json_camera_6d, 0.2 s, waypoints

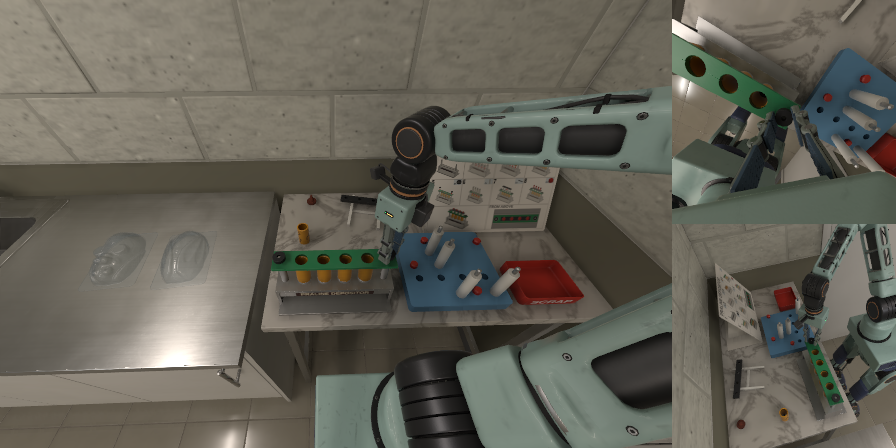R 124 61 563, -1 68 74, 68 -53 50, 27. Base. Camera 647, 0 -68 -74
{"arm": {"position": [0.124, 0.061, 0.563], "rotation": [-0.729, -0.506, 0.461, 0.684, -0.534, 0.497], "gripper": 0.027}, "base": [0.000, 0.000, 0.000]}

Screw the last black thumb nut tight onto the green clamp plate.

{"arm": {"position": [0.125, 0.061, 0.562], "rotation": [0.092, -0.731, 0.676, 0.996, 0.066, -0.065], "gripper": 0.020}, "base": [0.000, 0.000, 0.000]}
